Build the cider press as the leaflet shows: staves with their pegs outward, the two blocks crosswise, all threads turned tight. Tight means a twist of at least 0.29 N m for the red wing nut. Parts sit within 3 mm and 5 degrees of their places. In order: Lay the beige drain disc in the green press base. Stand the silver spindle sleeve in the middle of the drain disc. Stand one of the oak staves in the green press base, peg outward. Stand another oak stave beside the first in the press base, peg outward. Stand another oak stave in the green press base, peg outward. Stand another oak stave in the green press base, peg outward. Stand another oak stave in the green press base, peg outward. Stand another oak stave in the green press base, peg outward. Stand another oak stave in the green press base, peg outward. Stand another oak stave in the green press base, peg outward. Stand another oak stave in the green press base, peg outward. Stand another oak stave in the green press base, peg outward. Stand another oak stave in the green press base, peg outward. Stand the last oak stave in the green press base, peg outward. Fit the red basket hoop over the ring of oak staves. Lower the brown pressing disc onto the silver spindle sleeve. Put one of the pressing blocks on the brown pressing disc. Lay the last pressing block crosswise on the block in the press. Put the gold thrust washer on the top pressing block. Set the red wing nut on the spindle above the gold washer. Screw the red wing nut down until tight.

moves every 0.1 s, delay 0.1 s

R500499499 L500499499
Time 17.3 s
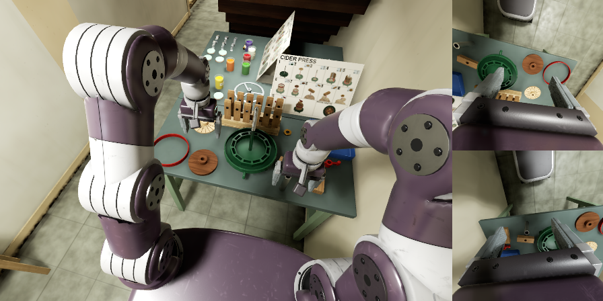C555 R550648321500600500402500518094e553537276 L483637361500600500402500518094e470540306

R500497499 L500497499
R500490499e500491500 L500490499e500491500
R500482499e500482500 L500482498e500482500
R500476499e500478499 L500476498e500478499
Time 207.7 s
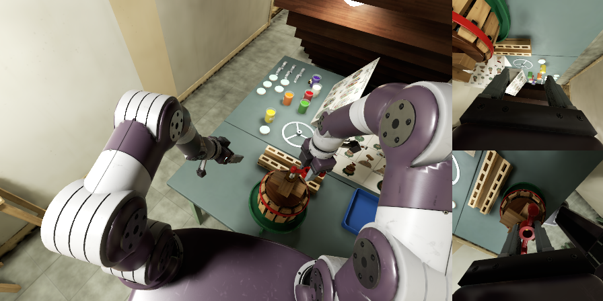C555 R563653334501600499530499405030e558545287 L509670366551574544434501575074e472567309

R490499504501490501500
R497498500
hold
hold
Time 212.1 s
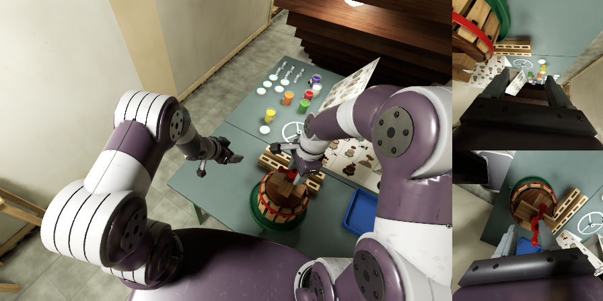C555 R555651329500600501485499599043e555542282 L509670366551574544434501575074e472567309

R498500490499500500489
hold
hold
hold
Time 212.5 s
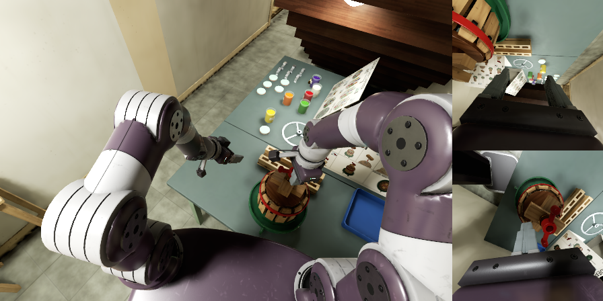C555 R554651324500600500485500599000e555541279 L509670366551574544434501575074e472567309

hold
hold
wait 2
R499499498
hold
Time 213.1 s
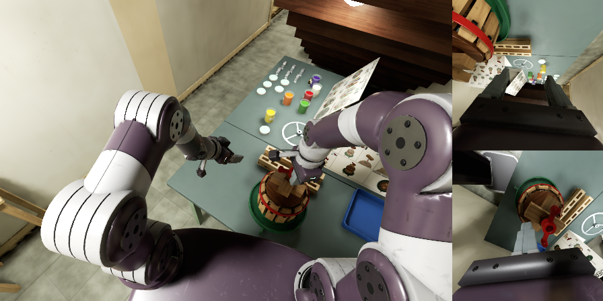C555 R554651324500600500485500599000e555541279 L509670366551574544434501575074e472567309

hold
hold
R496505500500496500500
R491511501500491500500
R485515506500489500500
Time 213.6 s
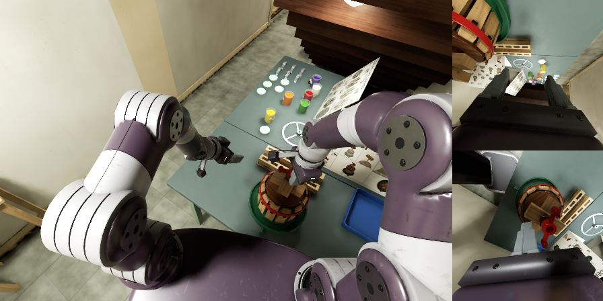C555 R553652324500600500483500599000e554542280 L509670366551574544434501575074e472567309

R480516513501488500500
R480510523501488501500
R485504531500490501500
R495501535500494500500
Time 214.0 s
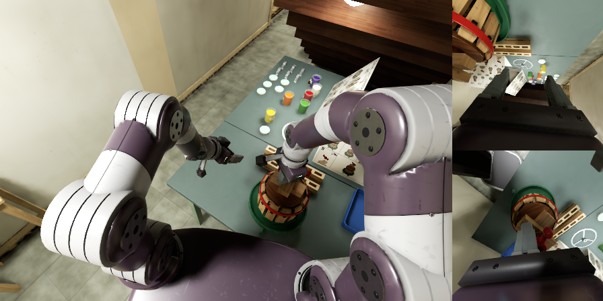C555 R546658330500600500466501594000e551546288 L509670366551574544434501575074e472567309

R505500536
R517499532501501501500
R526499525501503501500
R533499515501504500500
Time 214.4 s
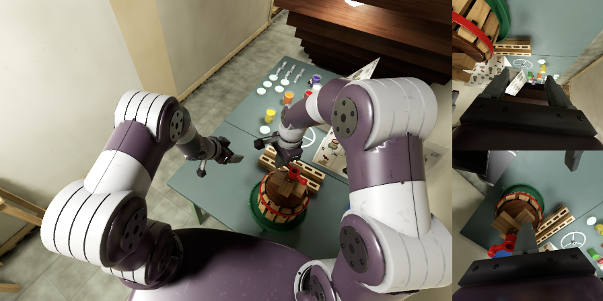C555 R547659345500600499462501592000e552551298 L509670366551574544434501575074e472567309

R537500505501505499500
R536500493501506499500
R533500482501505500500
R525499473501503500500
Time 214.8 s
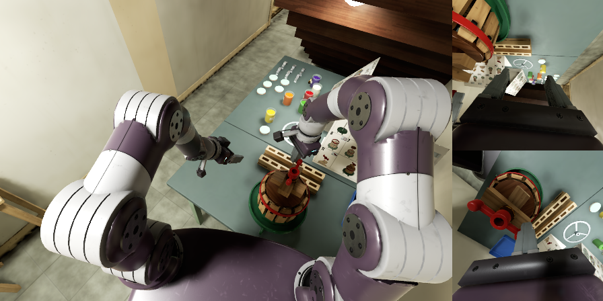C555 R562659349500600499469500595000e559553299 L509670365551574544434501575074e472567309

R517499466500502499500
R506499462499499499500
R496499462499495499500
R485499466500491499500
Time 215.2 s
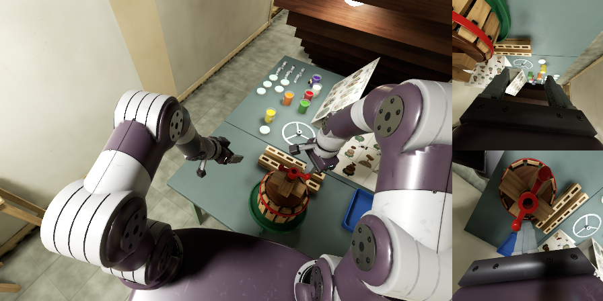C555 R570659336500600500471500596000e563548292 L509670365551574544434501575074e472567309

R475499472500487500500
R468500481499484500500
R463500490499481500500
R463500503499480501500
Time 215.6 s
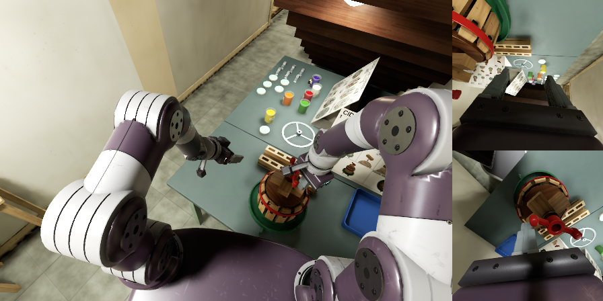C555 R561659324501600501454500589000e557545284 L509670366551574544434501575074e471567309

R466500514499482501500
R472500524499485501500
R480500532500488501500
R491500536501493501500
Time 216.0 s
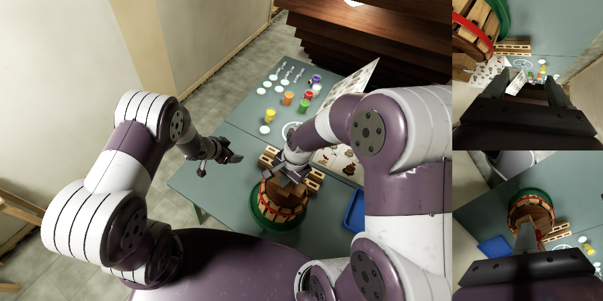C555 R546659329501600499432501573000e551546288 L509670366551574544434501575074e472567309

R502500536501497501500
R514500533501500501500
R524499528501502500500
R531500518501504500500
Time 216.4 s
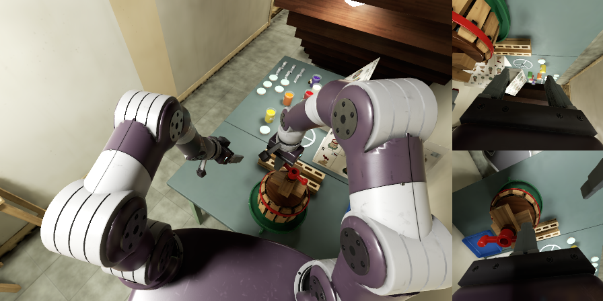C555 R547660344500600499427501568000e551551298 L510670366551574544434501575074e472567309

R535500508501505500500
R536499496501506500500
R535499485500506500500
R528499475500504499500
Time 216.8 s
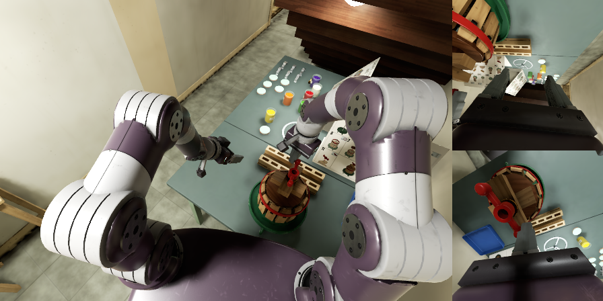C555 R561660349499600500432500573000e559553300 L509670365551574544434501575074e472567308

R520499468500502499500
R510499464500499499500
R500500462500497499500
R487500465500493500500
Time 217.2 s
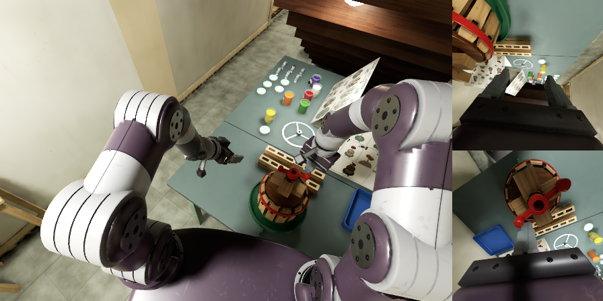C555 R570660337500600500434500575000e563549293 L509670365551574544434501575074e472567309

R477499469499488500500
R469499478499484500500
R465500488499482500500
R464500500499481500500
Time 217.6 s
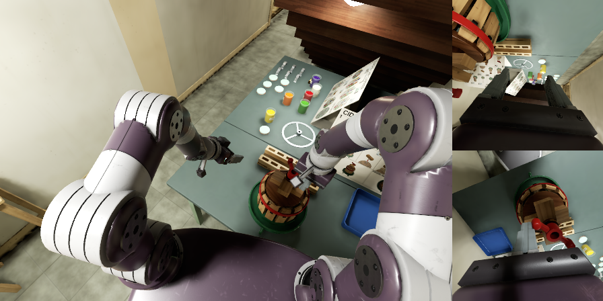C555 R562660324500600501423500563000e558545285 L509670366551574544434501575074e471567309

R465500511500481501500
R469500521500483501500
R477500529500487501500
R488499535500492501500
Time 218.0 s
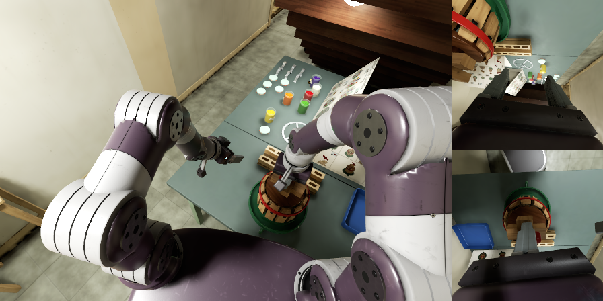C555 R547660328501600500408501540000e551546288 L509670366551574544434501575074e472567309

R498500537500496501500
R510500535
R521500530501501500500
R529500521501504500500
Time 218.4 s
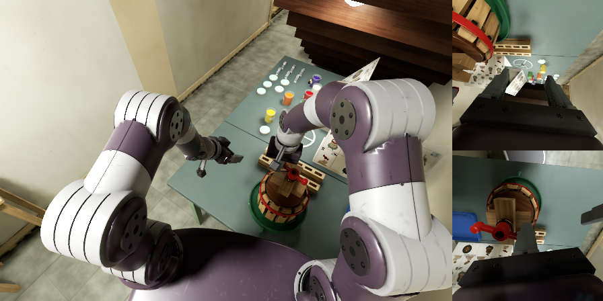C555 R546661343500600499405501532000e551552298 L509670366551574544434501575074e472567309

R535500511501505500500
R537499499501505500500
R536499489501506500500
R530499479501505499500
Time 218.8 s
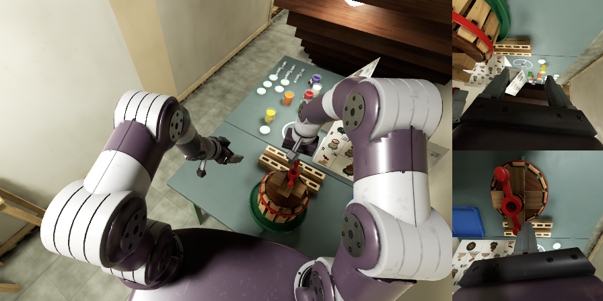C555 R560661349499600499408500538000e558554301 L509670365551574544434501575074e472567309

R523499471
R512500464
R502500462499498499500
R490499463499494500500
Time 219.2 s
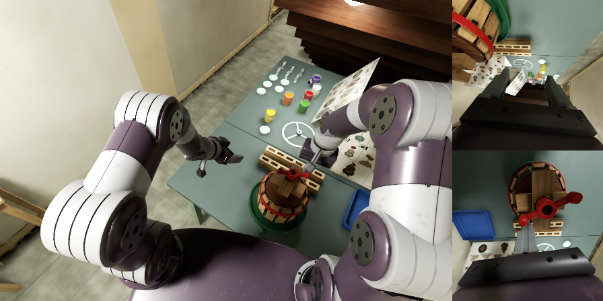C555 R570661338500600501409500542000e563550294 L509670365551574544434501575074e471567309

R480499467500490500500
R472499475500485500500
R466500485499482500500
R463500497499481500500
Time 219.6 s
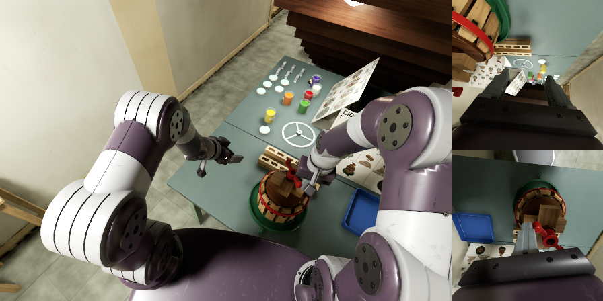C555 R563661325500600501404500528000e559546286 L509670366551574544434501575074e471567309

R464500508499481500500
R468500518500483501500
R475500527500486501500
R485500533500490501500
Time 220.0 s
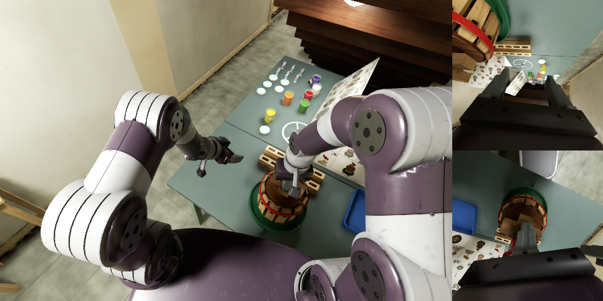C555 R548661327501600500400501501000e551547288 L509670366551574544434501575074e472567309

R495500536500494501500
R506500532
R512499525501501501500
R512499515
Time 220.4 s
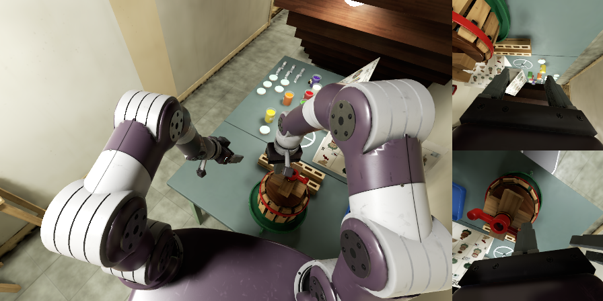C555 R545662342501600499400500490000e550552297 L509670366551574544434501575074e472567309

R509499507
hold
hold
hold
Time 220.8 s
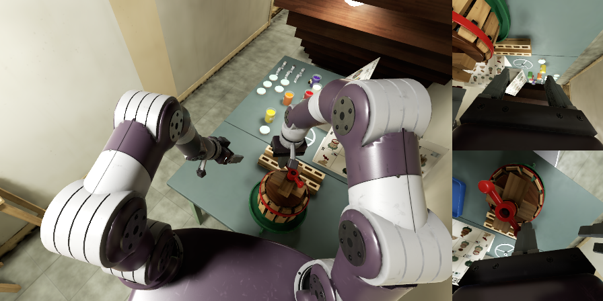C555 R548662346500600500400500492000e552553300 L509670365551574544434501575074e472567309

R499493498
R499486496
R501482492500501500500
R505481488500502500540
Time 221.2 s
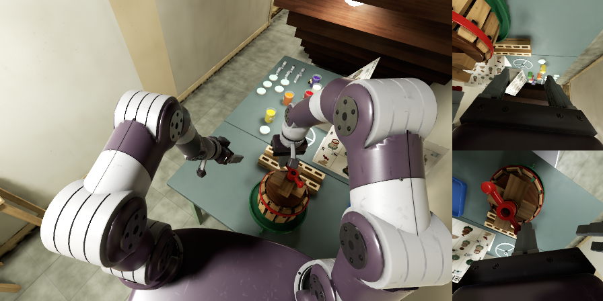C555 R548659346500600500400500492000e552551297 L509670365551574544434501575074e472567309

R514488483500503500540
R521497480500504500540
R519506483500504500519
R512512488500503499500
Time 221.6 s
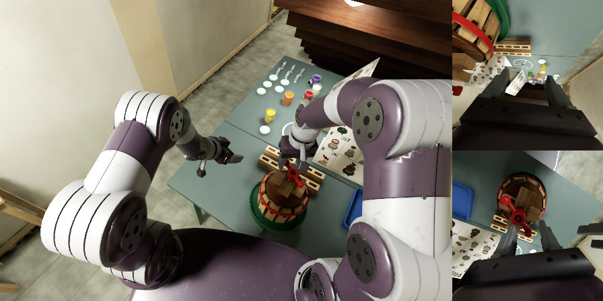C555 R554654340500600500400500496047e555547291 L509670366551574544434501575074e472567309

R506516494
R501517497
R499514498500500500500
R500509498
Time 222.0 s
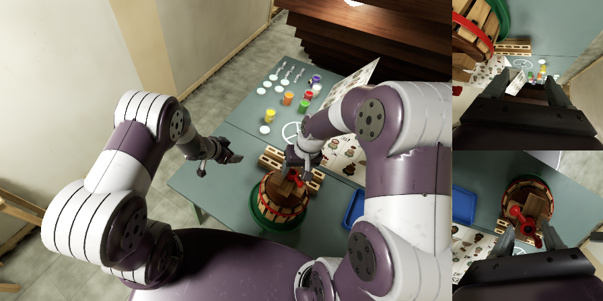C555 R557661337500600500400500499057e556549293 L509670366551574544434501575074e472567309

R500504499
R500501499
hold
R500499499500500500460
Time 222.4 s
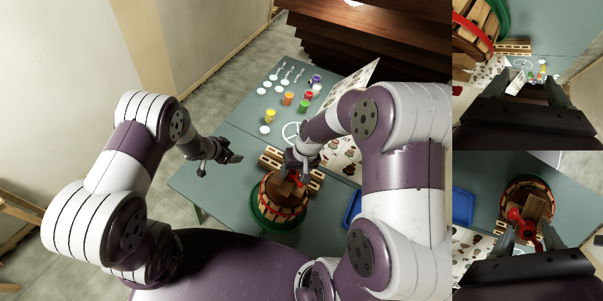C555 R557664337500600500400500499057e556551295 L509670366551574544434501575074e472567309

R500499499500500500460
R500499499500500500460
R500499499500500500471
hold
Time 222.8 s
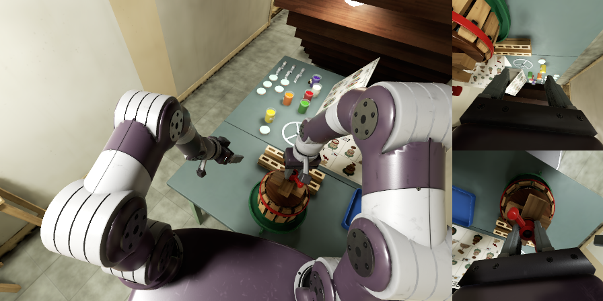C555 R557664337500600500400500499030e556551295 L509670366551574544434501575074e472567309

hold
R500499499500519500500
R500499499500538500500
R500499499500544500500
R500499499500544500500
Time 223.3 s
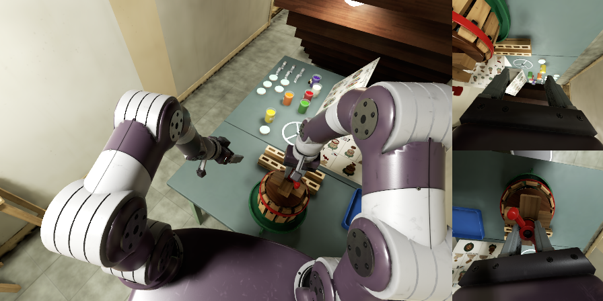C555 R557664337500600500406500535030e556551295 L509670366551574544434501575074e472567309

R500499499500544499500
R500500499500545499500
R500500499500544499500
R500500499500544499500
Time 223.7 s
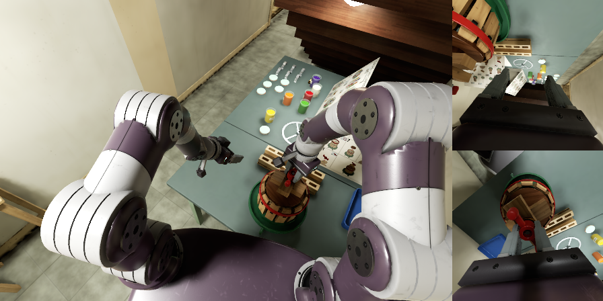C555 R557664337500600500450500587030e556551295 L509670366551574544434501575074e472567309

R500500499500544499500
R500499499500542499500
R500499499500532499500
R500499499500521499500
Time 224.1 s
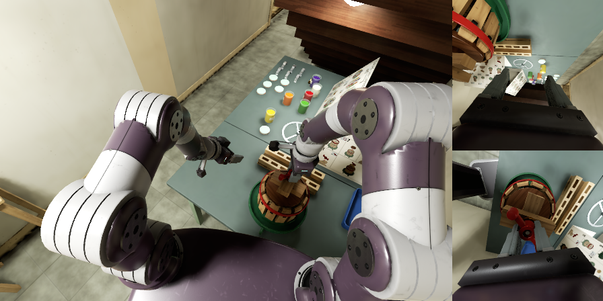C555 R557664337500600500512500599030e556551295 L509670366551574544434501575074e472567309

R500499499500516499500
R500499499500515499500
R500499499500515500500
R500499499500516500500
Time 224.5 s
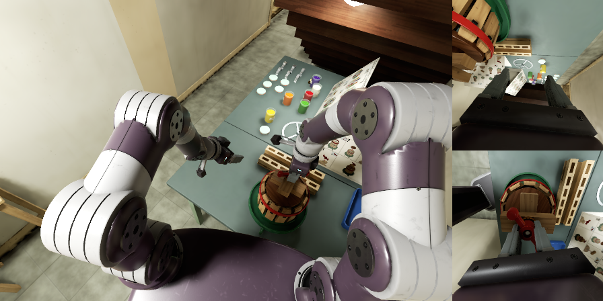C555 R557664337500600500536500593030e556551295 L509670366551574544434501575074e472567309

R500499499499516500500
R500499499499516500500
R500499499500516500500
R500499499500516500500
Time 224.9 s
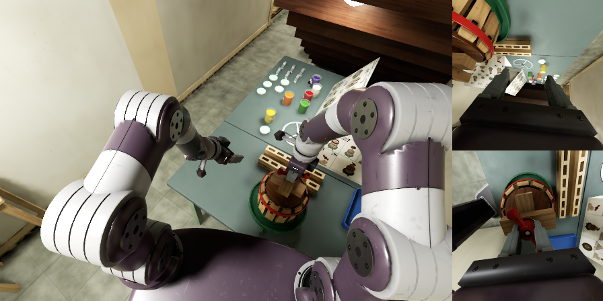C555 R557664337500600500557500582030e556551295 L509670366551574544434501575074e472567309

R500499499500513500500
R500499499500499500500
hold
hold
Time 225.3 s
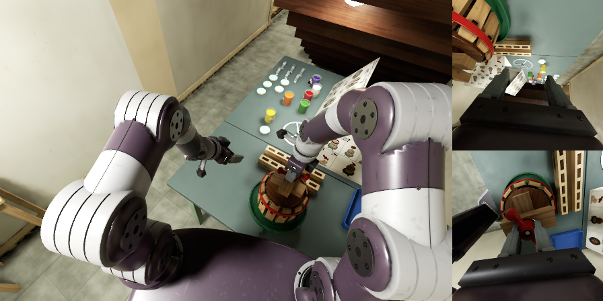C555 R557664337500600500563500578030e557551295 L509670366551574544434501575074e472567309

hold
hold
R500499499500501500527
hold
R500499499500500500500
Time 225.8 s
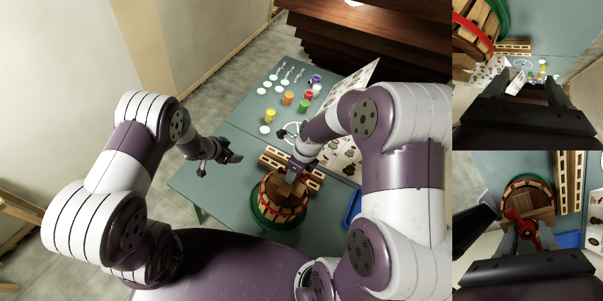C555 R557664337500600500563500578056e556551295 L509670366551574544434501575074e472567309

hold
hold
R500496498
R500491498
R498481497
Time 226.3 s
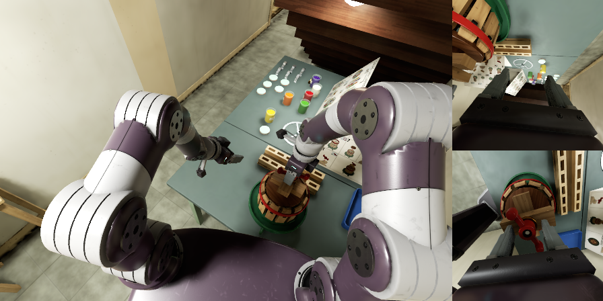C555 R557663337500600500563500578057e556550294 L509670366551574544434501575074e472567309

R496470494500501500500
R492463486500502500500
R486461476500503500500
R479469466500504500500
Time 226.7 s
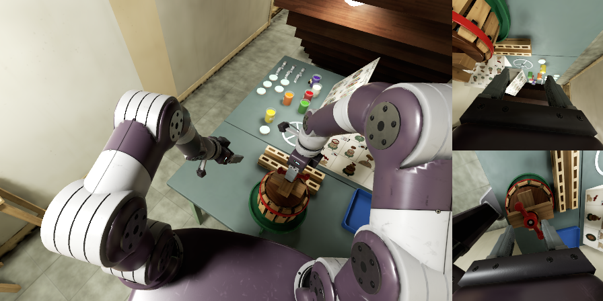C555 R556652334500600501564499577057e555544285 L509671365551574544434501575074e472567309

R473483456
R471498453499500500500
R471509453499497501500
R477511461498497501500
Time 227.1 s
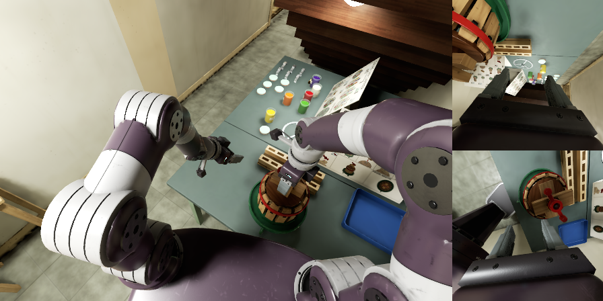C555 R545644317501600502566498575057e552537268 L509670366551574544434501575074e472567309

R486508475499498500500
R492504486
R497501494499499501500
hold
